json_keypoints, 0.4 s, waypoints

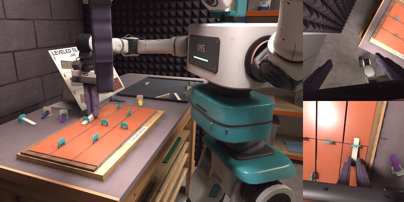R 483 -205 954, 0 0 -100, 81 -58 0, 14. L 458 267 1193, 0 0 -100, 0 -100 0, 128. Base. Camera 475 686 1277, -23 -92 -31, -97 24 -1
{"right": {"points": [483.2, -205.5, 1074.4, 469.5, -195.4, 954.4, 497.1, -215.1, 954.4]}, "left": {"points": [457.6, 267.5, 1312.5, 457.9, 193.5, 1192.5, 457.6, 341.5, 1192.5]}, "base": [0.0, 0.0, 0.000]}

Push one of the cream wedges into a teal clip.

{"right": {"points": [488.4, -198.1, 1072.5, 480.5, -192.0, 952.5, 496.7, -203.6, 952.5]}, "base": [-0.2, 0.0, 0.000]}
